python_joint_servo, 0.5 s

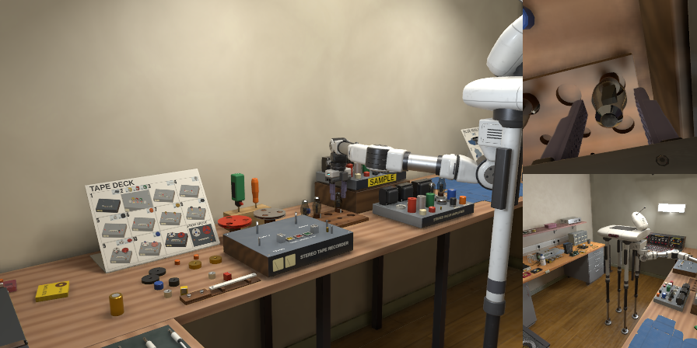R joints -36 95 94 62 -96 -89 -25, 890 55 83, 0 0 -100, -1 -100 0, 51. Torso joints 604. Base. Camera -560 1444 610, 81 -55 -21, -57 -82 -3
arm.servo_j([-0.626, 1.652, 1.642, 1.088, -1.674, -1.547, -0.443])
arm.gripper.move(0.051)
torso.move(0.604)
base.move(0.000, 0.000, 0.000)

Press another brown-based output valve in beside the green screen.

arm.servo_j([-0.626, 1.631, 1.680, 1.093, -1.672, -1.502, -0.445])
arm.gripper.move(0.011)
